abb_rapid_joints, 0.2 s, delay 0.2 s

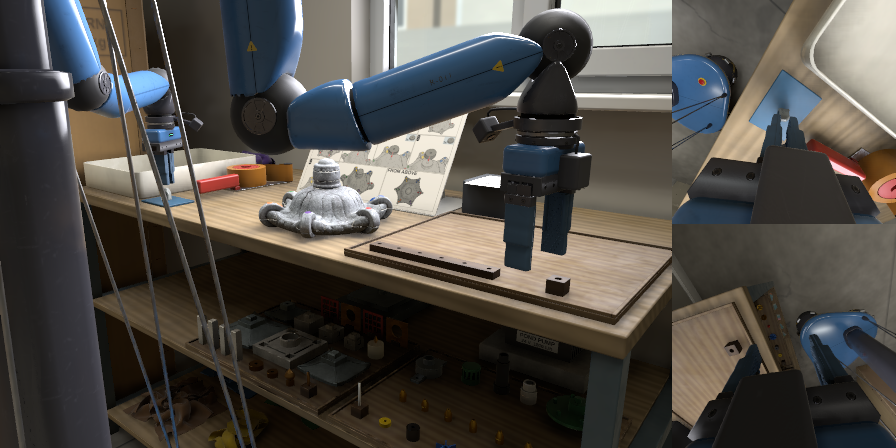R joints 76 -5 114 0 -109 36, 158 -526 99, 0 0 -100, -93 37 0, 71. L joints 20 19 76 0 -95 80, 529 374 58, 1 0 -100, 99 17 1, 11. Torso joints 734. Base. Camera -498 -594 296, 87 43 -25, 44 -90 -1
T_ROB_R: MoveAbsJ [75.9,-4.7,113.8,0.1,-109.1,35.6], vmax, fine, tool0;
T_ROB_R: g_MoveTo 70.6;
T_ROB_L: MoveAbsJ [19.5,19.4,76.1,0.1,-95.1,80.1], vmax, fine, tool0;
T_ROB_L: g_MoveTo 11.0;
Set_torso [733.8];
Set_base [0.0,0.0,0.0];

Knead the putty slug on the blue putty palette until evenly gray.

T_ROB_L: MoveAbsJ [19.5,19.7,72.4,0.1,-92.0,80.1], vmax, fine, tool0;
T_ROB_L: g_MoveTo 0.2;
Set_base [0.1,0.2,0.0];
